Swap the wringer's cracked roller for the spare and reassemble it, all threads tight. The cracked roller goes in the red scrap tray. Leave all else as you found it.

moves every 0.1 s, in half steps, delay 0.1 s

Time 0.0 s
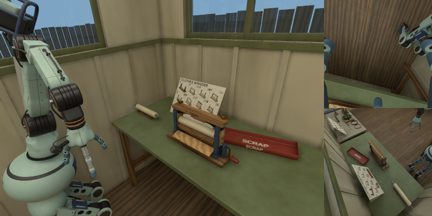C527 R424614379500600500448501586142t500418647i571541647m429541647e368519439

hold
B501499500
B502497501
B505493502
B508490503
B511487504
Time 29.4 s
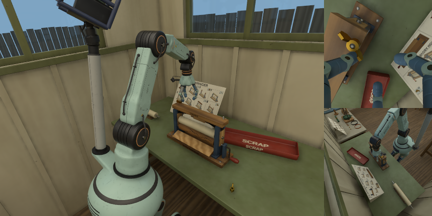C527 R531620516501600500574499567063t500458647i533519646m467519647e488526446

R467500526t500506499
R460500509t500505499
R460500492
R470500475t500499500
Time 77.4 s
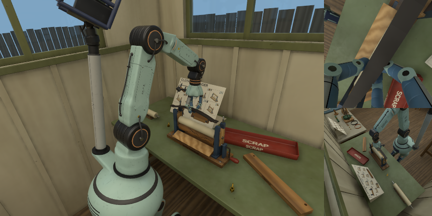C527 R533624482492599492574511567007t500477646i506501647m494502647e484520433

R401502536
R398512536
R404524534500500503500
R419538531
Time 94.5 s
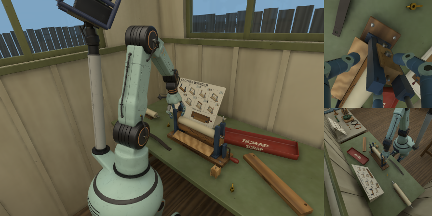C527 R511640502508599508574489566059t500459647i531518648m469518649e480520436

Ri496498501m504498501
Ri496498501m504498501
Ri496498501m504497500
Ri495497500m505497500
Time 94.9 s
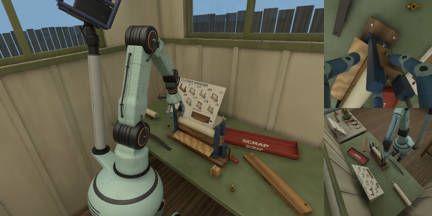C527 R511640502508599508574489566053t500459647i527516650m473516650e480520436

Ri494497499m506497499
Ri494496499m506497499
Ri494496499m506497499
Ri494497499m506497499
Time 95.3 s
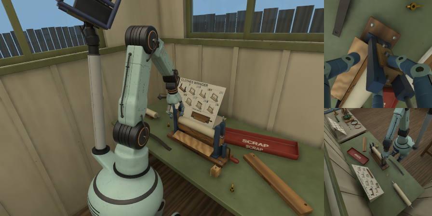C527 R511640502508599508574489566046t500459647i523513650m477513649e480520436

hold
R500496500
R499482498
R499462498
R499438498
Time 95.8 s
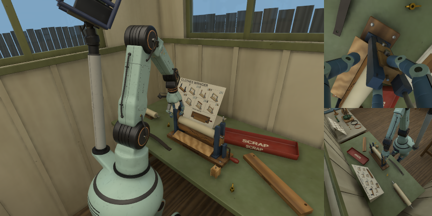C527 R511637502508599508574489566045t500459647i522512650m478512650e479520435

R499418498
R499420498
R500436500
R500464500
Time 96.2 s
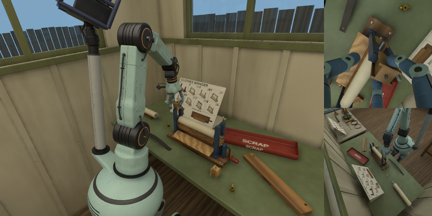C527 R511621502508599508574489567045t500459647i523512650m478511650e475517427

R500488500
hold
hold
R488500511
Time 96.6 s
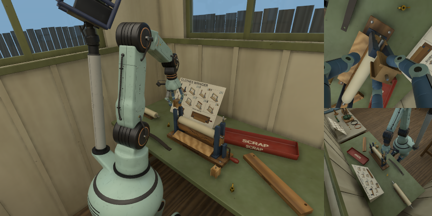C527 R511618502508599508574489567044t500459647i522511650m478511650e474517425

R475500523
R462504537
R451512545
R451534545
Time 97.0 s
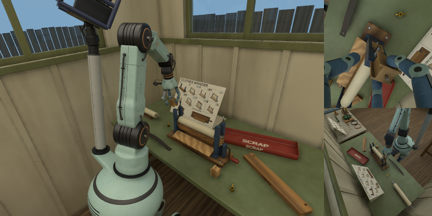C527 R505619508508599507574489567044t500459647i522511650m478511650e475517428

R456558541500500500500
R459578539
R462588537
R466598532
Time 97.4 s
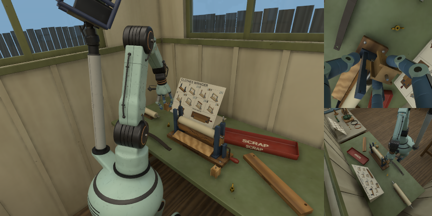C527 R494635517508599507574489566044t500459647i522511650m478511650e477522443

R471604525
R473612524
R475612523
R478602521502500499500
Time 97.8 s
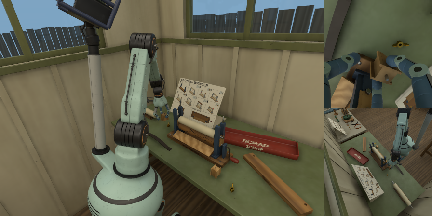C527 R489655522508599507574490567044t500459647i522511650m478511650e478528456

R481590518
R488572511
R497552502
R502534499
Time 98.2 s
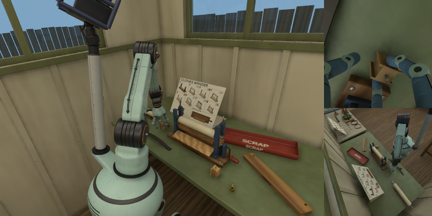C527 R485674525508599507574489566044t500459647i522511650m478511650e479540471

R500520500
R500510500
hold
hold
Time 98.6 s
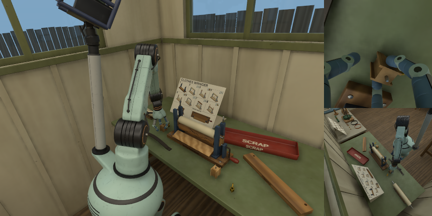C527 R485677525508599507574489566044t500459647i522511650m478511650e479541473

hold
Ri497499499m503500499
Ri499500500m501500500
Rt500498500i502501500m498501500
Rt500495500i504503500m496502500
Rt500489500i513508498m488508498
Rt500479500i525516496m475516496
Rt500480500i524515497m476516497
Rt500489500i516510498m484511498
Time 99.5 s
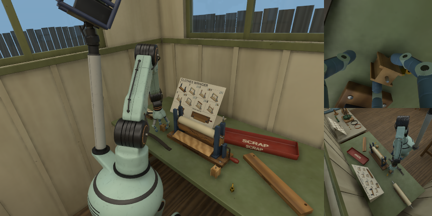C527 R485677525508599507574489566069t500448647i533518649m467517649e480541473

Rt500500499i506504499
Rt500507500m499501500
Rt500507500
hold
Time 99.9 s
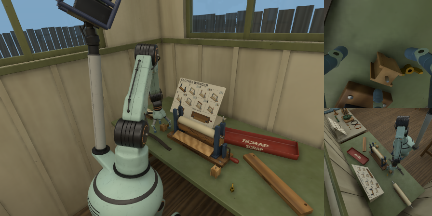C527 R485677525508599507574489566099t500440646i548527647m451528647e480541473

R500490500
R500474500
R499452498
R500432497
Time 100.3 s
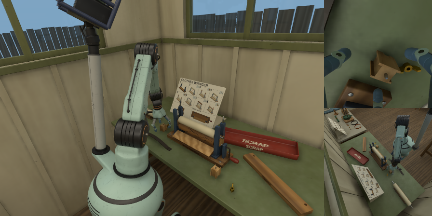C527 R485674525508599507574489566096t500444647i548528647m452528647e479540471

R505410494
R514394488
R520384483498500501500
R522380482
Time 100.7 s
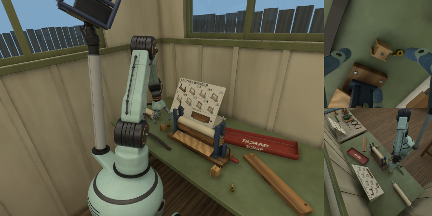C527 R487656524509599508574488566096t500444647i548528647m452528647e478530459

R524384478
R532388472498500501500
R540398467497500502500
R545412463
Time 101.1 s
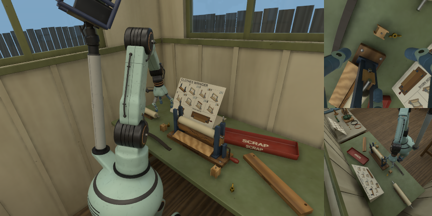C527 R492631519508599508574489567096t500444647i548528647m452528647e476521441

R553436460497500502500
R563464450495500503500
R573486441495500503500
R586496431495500503500
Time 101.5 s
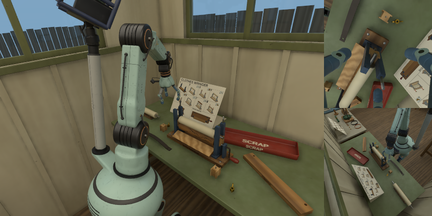C527 R504616510505600506574492567096t500444647i548528647m452528647e475518430

R591498428495500503500
R586500431495500503500
R576512438494500502500
R567534445496500501500
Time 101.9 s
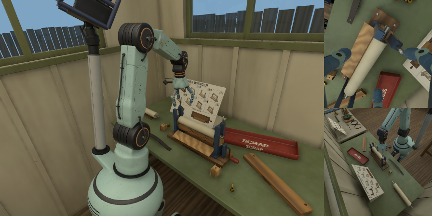C527 R522616495502600503574496567096t500444647i548528647m452528647e476517427

R561556452
R561572452496500501500
R558578457
R543580467
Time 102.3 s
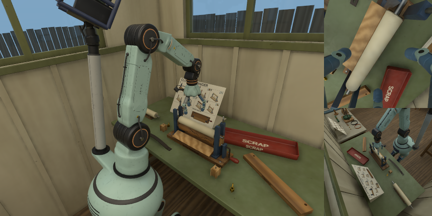C527 R536626484500600501574499568096t500444647i548528647m452528647e482519431

R522578482500502500500
R510580493
R500570497
R493554493
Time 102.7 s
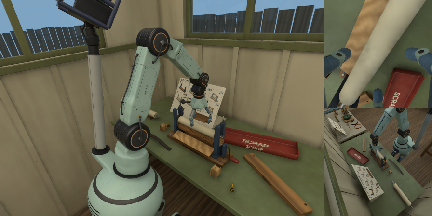C527 R543645479499600500574500567096t500444647i548528647m452528647e493525438

R490530493
R494512495
hold
hold
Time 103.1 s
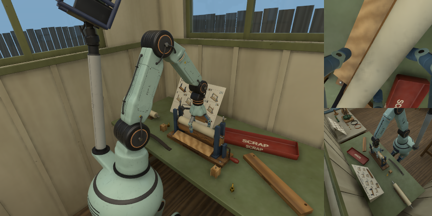C527 R541651478500600500574500567096t500444647i548528647m452528647e494526439

hold
R498498501
R497498500
R497498500499498498500
hold
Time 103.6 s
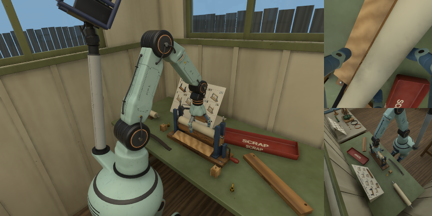C527 R541651478500600500574500567096t500444647i548528647m452528647e493525439

R500500500500500500500
hold
Rt500509500i491495500m509495500
Rt500523501i484491500m517490500
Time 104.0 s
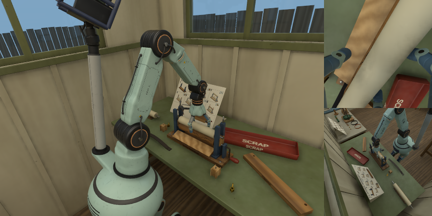C527 R541651478501600500574500567096t500444647i548528647m452528647e493525439

Rt500518503i484491500m517491500
Rt500517502i485492500m513492500
Rt500518499i485491498m516490497
Rt500520498i485490498m516489496
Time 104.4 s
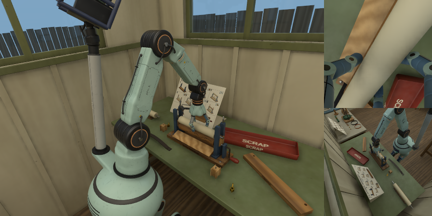C527 R541651478501600500574499567062t500464649i535521647m466521648e493525439

Rt500522496i485488496m517487494
Rt500525494i485485495m516485494
Rt500525492i486481494m514482494
Ri488479494m513480494
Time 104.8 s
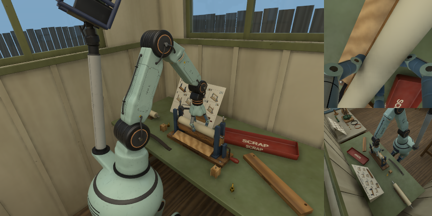C527 R541651478501600500574500567054t500470651i531521648m469521647e493525439

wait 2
R500486500
R499472498
R500452500
R499430498
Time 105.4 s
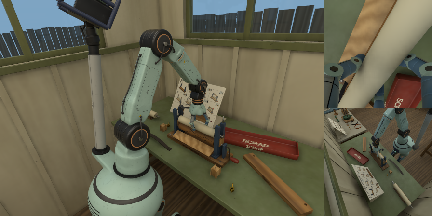C527 R541648478500600500574500567054t500469651i531520648m470520647e491524437

R499418498
R500418500
R500432500
R500448500
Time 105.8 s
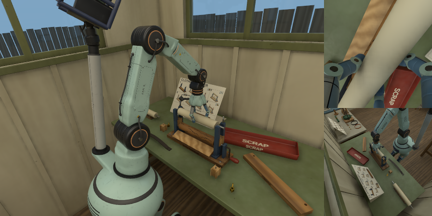C527 R541633477501600500574499567054t500469651i531520648m470520647e485520432

R500468500
hold
hold
hold
